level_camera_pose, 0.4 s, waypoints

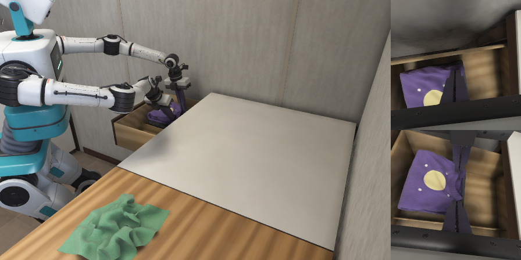R -124 684 1290, 35 83 43, 86 -11 -50, 3. L -67 686 1396, 19 98 3, 86 -15 -50, 2. Base. Camera 1417, 0 51 86, 100 1 0
R469671572535583543586489450003 L483671599519598503586485450002 B500500500

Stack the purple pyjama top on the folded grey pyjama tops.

R469673572535583543586489450000 L484673598519598503585485450000
